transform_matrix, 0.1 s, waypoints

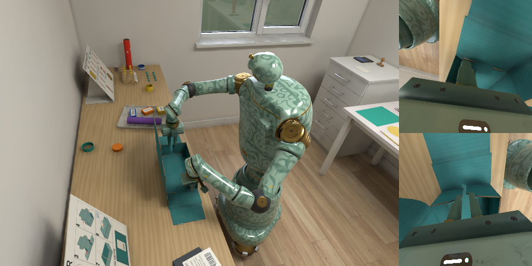R 536 -123 80, 1 0 -100, -100 1 -1, 18. L 511 149 38, -7 -28 -96, 100 0 -8, 0. Base. Camera 793 872 972, -30 -72 -62, -94 33 6
right matrix: -0.005 -1.000 0.014 0.536 -1.000 0.005 0.000 -0.123 0.000 -0.014 -1.000 0.080; gripper: 0.018
left matrix: -0.021 0.997 -0.073 0.511 0.961 0.000 -0.276 0.149 -0.276 -0.076 -0.958 0.038; gripper: 0.000
base: 0.000 0.000 0.000

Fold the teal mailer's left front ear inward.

right matrix: -0.009 -1.000 0.002 0.536 -1.000 0.009 -0.003 -0.124 0.003 -0.002 -1.000 0.074; gripper: 0.020
left matrix: -0.049 0.973 -0.227 0.485 0.984 0.009 -0.175 0.092 -0.169 -0.232 -0.958 0.039
base: 0.000 0.000 -0.001
